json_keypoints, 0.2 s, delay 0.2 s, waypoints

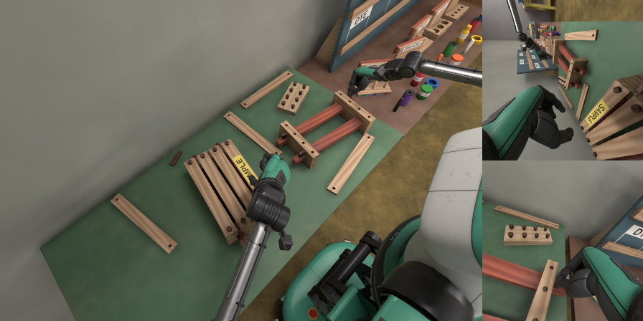R 511 -444 92, 11 25 -96, 96 -29 4, 0, tips 11 46 122, 17 51 126, 7 45 63, -11 43 56, -22 42 51. L 458 97 223, 74 -2 -67, 10 99 9, 20, tips 15 -23 124, 16 -71 126, 6 -44 74, -10 -40 66, -21 -39 59. Base. Camera 227 330 828, 42 -32 -85, -68 -73 -6
{"right": {"points": [497.4, -473.8, 207.3, 501.5, -441.3, 91.4, 520.6, -447.1, 92.1], "thumb": [11.1, 46.3, 122.1], "index": [17.1, 51.1, 125.5], "middle": [6.6, 44.8, 62.9], "ring": [-10.5, 43.1, 56.1], "little": [-21.8, 42.2, 50.9]}, "left": {"points": [368.8, 98.8, 303.2, 459.9, 116.4, 224.5, 455.8, 77.1, 221.0], "thumb": [14.9, -22.9, 124.4], "index": [15.5, -71.2, 125.8], "middle": [6.3, -44.0, 73.8], "ring": [-9.9, -40.3, 65.7], "little": [-21.1, -39.1, 59.5]}, "base": [0.0, 0.0, 0.000]}

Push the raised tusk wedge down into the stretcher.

{"right": {"points": [498.1, -475.3, 188.3, 499.8, -441.7, 72.7, 518.9, -447.6, 73.0], "thumb": [20.4, 80.9, 100.5], "index": [26.3, 9.7, 97.7], "middle": [6.6, 44.8, 62.8], "ring": [-10.8, 43.3, 55.9], "little": [-21.3, 42.2, 50.7]}, "left": {"points": [369.8, 97.5, 303.1, 460.8, 115.9, 224.5, 456.7, 76.3, 220.6], "thumb": [14.9, -22.8, 124.4], "index": [15.1, -71.4, 125.1], "middle": [6.3, -44.1, 74.1], "ring": [-9.9, -40.4, 65.4], "little": [-21.6, -39.2, 59.8]}, "base": [0.0, -0.1, -0.001]}
